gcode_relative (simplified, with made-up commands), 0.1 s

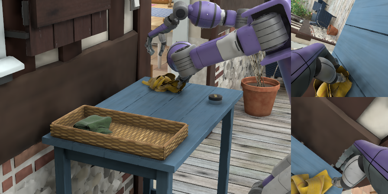R 651 -299 932, 0 0 -100, 100 10 0, 26, tips 15 26 124, 21 67 125, 4 68 125, -13 68 122. L 510 -250 810, 45 -11 -89, 23 97 0, 0, tips 16 -39 126, 23 -51 126, 3 -50 125, -12 -47 122. Base. Camera -189 1675 1450, 39 -86 -32, -91 -41 1

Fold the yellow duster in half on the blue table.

T1 G91 G1 X0.0 Y0.0 Z0.0 A0.0 B0.0 C0.0 S26.6
T2 G91 G1 X-2.6 Y1.0 Z10.9
